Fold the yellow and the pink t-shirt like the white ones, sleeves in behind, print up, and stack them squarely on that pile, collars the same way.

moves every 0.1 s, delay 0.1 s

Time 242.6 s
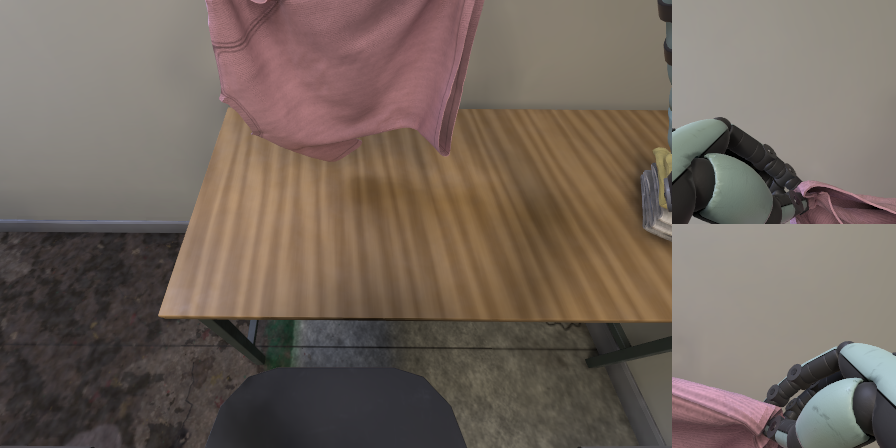C556 R539526364462581546499450587000t512538602i522545604m504547604e598558301 L464526363537580546500550413000t514463603i518452606m504457604e389540295 E500552

B451458499
B450456499
B449455499
B449455499
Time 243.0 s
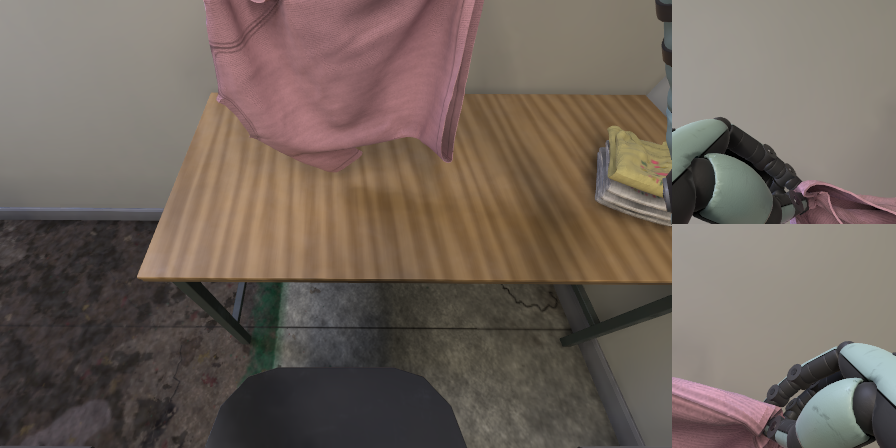C556 R539526364462581546499450587000t512538602i522545604m504547604e597558302 L464526364537580546500550413000t514463603i518452606m504457604e388541296 E500552

B450457499
B453459499
L498499500 B457462499
B462466499
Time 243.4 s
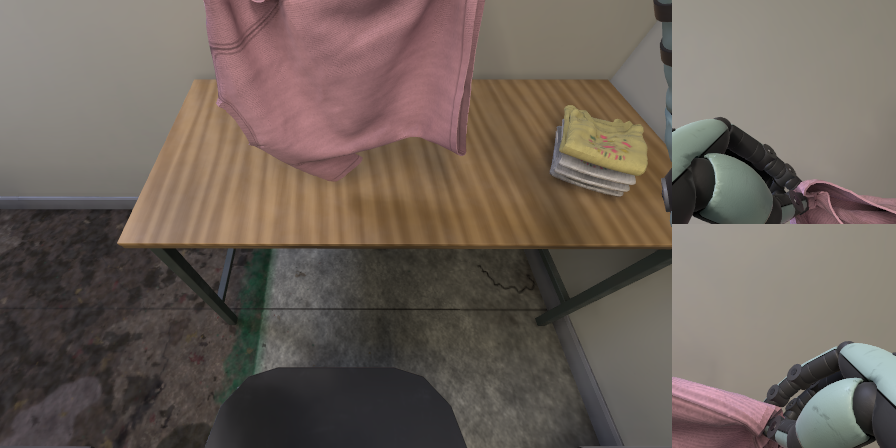C556 R539526365462581546499450587000t512538602i522545604m504547604e597558303 L464526364537580546500550413000t514463603i518452606m504457604e388541296 E500552

B467470499
B472475500
B479482500
B486488500
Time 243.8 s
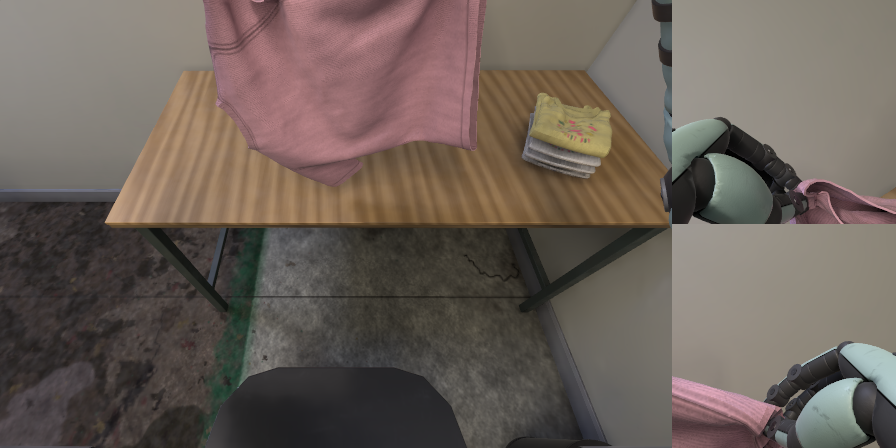C556 R538527365462581546499450587000t512538602i522545604m504547604e597558302 L464526364537580546500550413000t514463603i518452606m504457604e389541295 E500552

B493494500
hold
hold
hold
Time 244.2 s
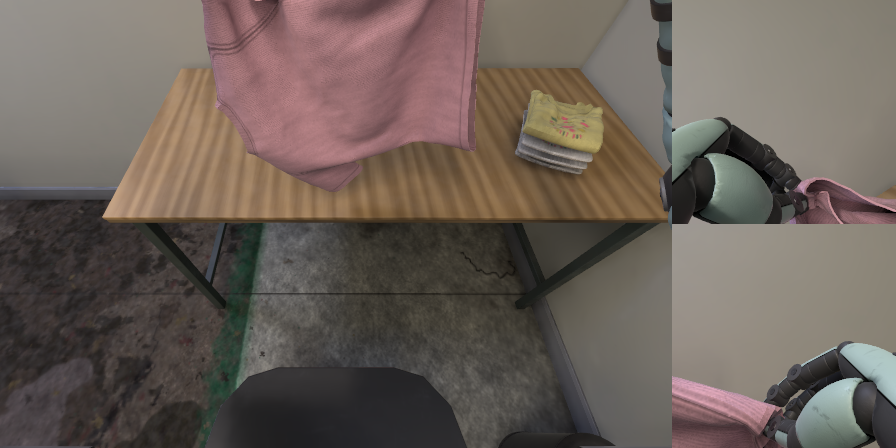C556 R538527365462581546499450587000t512538602i522545604m504547604e599558301 L464526365537580546500550413000t514463603i518452606m504457604e391541294 E500552

hold
hold
hold
hold
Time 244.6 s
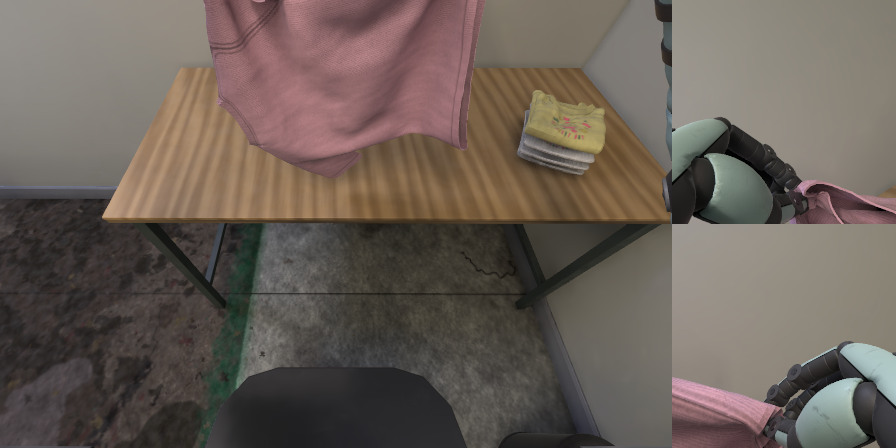C556 R539526364462581546499450587000t512538602i522545604m504547604e599558300 L464526364537580546500550413000t514463603i518452606m504457604e391541293 E500552

hold
hold
hold
hold
